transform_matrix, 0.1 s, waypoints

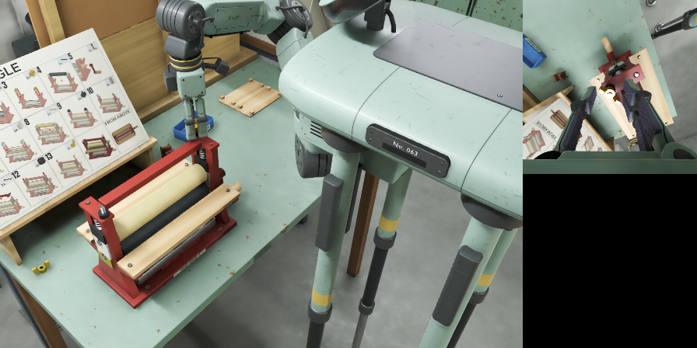R 484 129 273, 0 -1 -100, -87 49 0, 44. Base. Camera -205 701 928, 48 -56 -67, -76 -65 0
matrix: -0.493 -0.870 0.001 0.484 -0.870 0.493 -0.006 0.129 0.005 -0.004 -1.000 0.273; gripper: 0.044
base: 0.000 0.000 0.000

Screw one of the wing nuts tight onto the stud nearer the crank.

matrix: -0.217 -0.976 0.002 0.485 -0.976 0.217 -0.002 0.128 0.002 -0.002 -1.000 0.273
base: -0.001 0.000 0.000
